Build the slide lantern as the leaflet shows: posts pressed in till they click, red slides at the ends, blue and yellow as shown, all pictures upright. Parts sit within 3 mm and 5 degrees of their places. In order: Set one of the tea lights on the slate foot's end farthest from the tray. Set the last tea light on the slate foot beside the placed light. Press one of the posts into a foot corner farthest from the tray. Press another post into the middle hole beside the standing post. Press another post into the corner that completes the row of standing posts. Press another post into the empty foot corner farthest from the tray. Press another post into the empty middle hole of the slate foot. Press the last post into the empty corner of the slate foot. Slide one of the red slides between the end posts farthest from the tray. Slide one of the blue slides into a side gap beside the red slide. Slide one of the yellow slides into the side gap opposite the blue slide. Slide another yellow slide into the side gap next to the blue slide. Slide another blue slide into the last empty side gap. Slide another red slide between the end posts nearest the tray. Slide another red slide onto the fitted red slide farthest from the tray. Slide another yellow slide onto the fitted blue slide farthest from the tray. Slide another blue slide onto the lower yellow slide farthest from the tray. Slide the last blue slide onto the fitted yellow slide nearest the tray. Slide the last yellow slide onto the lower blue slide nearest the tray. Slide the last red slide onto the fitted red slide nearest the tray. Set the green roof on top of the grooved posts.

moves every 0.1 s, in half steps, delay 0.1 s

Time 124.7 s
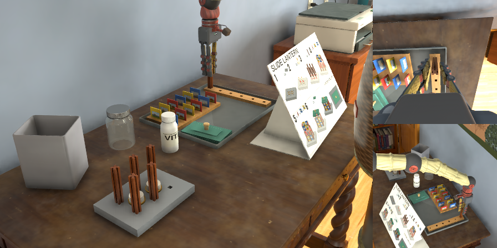C527 R521633633500600500563500577028e581514560

R502496496
R502494496500500500472
hold
hold
hold
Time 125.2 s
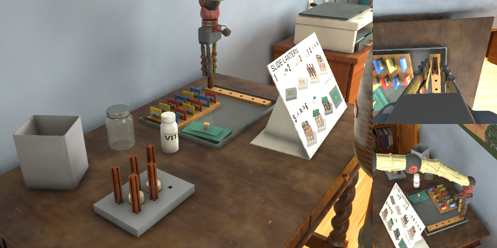C527 R521633633500600500563500577028e581515560

hold
hold
hold
hold
hold
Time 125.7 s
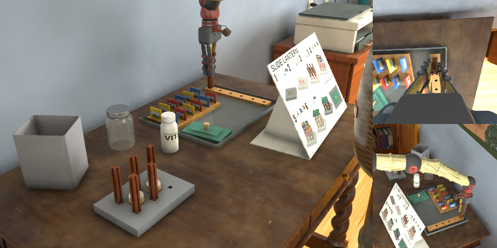C527 R521633633500600500563500577015e581515560

hold
hold
hold
R502478496
R502456496
R503424497
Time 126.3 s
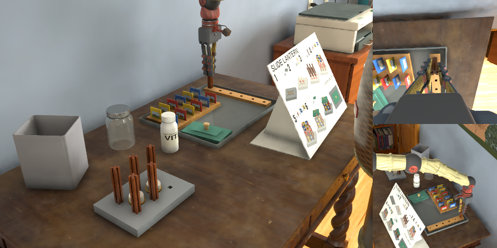C527 R521632633500600500563500577015e581514560

R503404495
R498390486
R495392470
R490404445
R484422422
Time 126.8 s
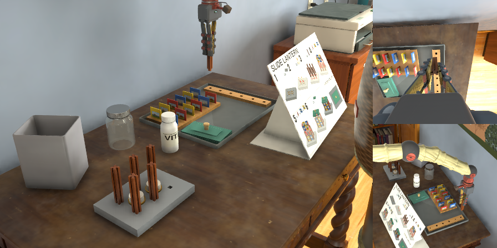C527 R520609630500600501563500577015e582493556

R480450402
R477472393
R478488388
R478494388
R479496389
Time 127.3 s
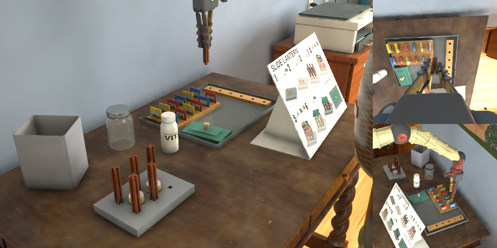C527 R515597605500600501563499577015e580473542

R478496390
R478496390
R479496389
R478496390
R476496389
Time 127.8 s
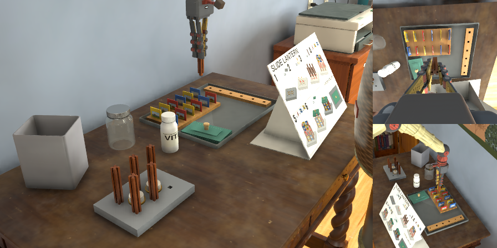C527 R509597576500600501563500577015e577463527

R476496389
R478496390
R479496392
R481496391
R478496390
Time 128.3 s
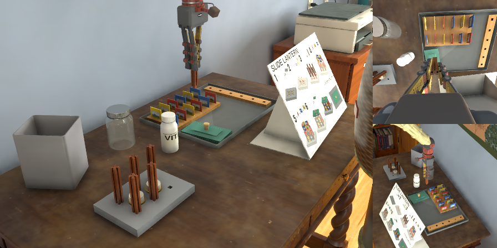C527 R502597547500600500563500577015e573458512

R478498390
R476496392
R477496393
R480498393
R479496395
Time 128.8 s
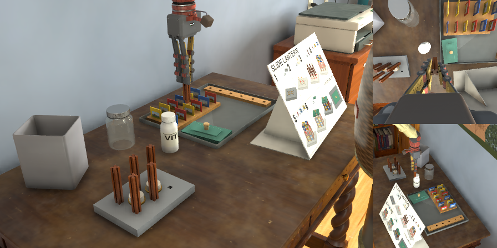C527 R496597518500600501563500577015e570456497

R477496393
R477496393
R479496395500500500500
R479498395
R479504395
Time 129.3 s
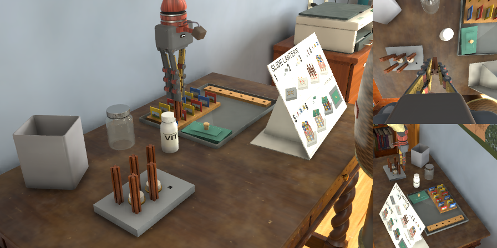C527 R489597488500600501563499577015e567456481

R480514399
R482536408
R485560421
R490584445
R495594470
